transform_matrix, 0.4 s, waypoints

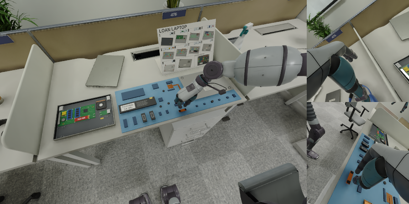R 488 -291 806, 0 0 -100, 1 100 0, 0, tips 21 43 153, 24 73 155, 9 54 92. L 641 580 1021, 0 0 -100, -100 0 0, 119, tips 21 13 152, 30 -130 154, 6 -130 154. Base. Head -17 58. Camera 179 -20 1434, 51 -15 -85, -29 -96 0
right matrix: -1.000 0.012 0.000 0.488 0.012 1.000 0.003 -0.291 0.000 0.003 -1.000 0.806; gripper: 0.000; thumb: 0.021 0.043 0.153; index: 0.024 0.073 0.155; middle: 0.009 0.054 0.092
left matrix: 0.000 -1.000 0.000 0.641 -1.000 0.000 0.000 0.580 0.000 0.000 -1.000 1.021; gripper: 0.119; thumb: 0.021 0.013 0.152; index: 0.030 -0.130 0.154; middle: 0.006 -0.130 0.154
base: 0.000 0.000 0.000
head: -0.290 1.009

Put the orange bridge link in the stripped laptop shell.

right matrix: -1.000 0.013 -0.001 0.480 0.013 1.000 0.002 -0.291 0.001 0.002 -1.000 0.802; gripper: 0.016; thumb: 0.021 0.033 0.153; index: 0.022 0.084 0.155
left matrix: 0.001 -1.000 0.000 0.642 -1.000 -0.001 0.000 0.580 0.000 0.000 -1.000 1.022
